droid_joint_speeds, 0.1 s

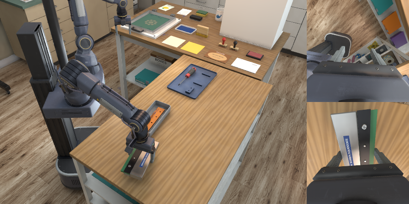R joints 58 33 23 71 -30 67 -96, 409 -590 64, 0 1 -100, -91 42 0, 96. L joints 17 -4 -13 113 -21 62 -103, 293 416 151, 0 1 -100, 99 15 0, 80. Torso joints 509. Camera 428 -1286 996, 4 75 -66, 100 -4 1

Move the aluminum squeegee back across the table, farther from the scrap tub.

[-0.27, 0.60, -0.06, -0.96, -0.12, 0.37, -0.18, 0.21, 0.00, -0.01, 0.00, 0.00, 0.00, 0.00, -0.01, 0.27, 0.000]
